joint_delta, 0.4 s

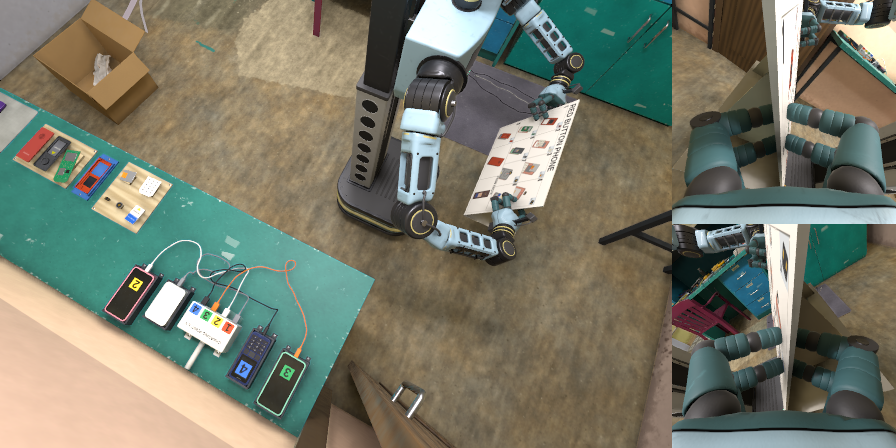R joints 22 55 -49 81 140 -65 11, 419 -167 753, 1 96 -29, 86 -15 -49, 0, tips 19 -7 108, 19 7 108, -19 7 108, -19 -6 108. L joints 19 49 -42 80 132 -69 15, 424 151 755, -2 -96 -28, -86 -12 49, 0, tips 19 8 108, 19 -6 108, -19 -7 108, -19 7 108. Torso joints 624. Base. Camera 117 -798 1774, -15 29 -95, 90 44 -1

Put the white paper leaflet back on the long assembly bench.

R498506502507502501504501t500506496i500491493m500491492r500507496 L498504502508500502504501t500496498i500507494m500509492r500490492 T544 B500500500
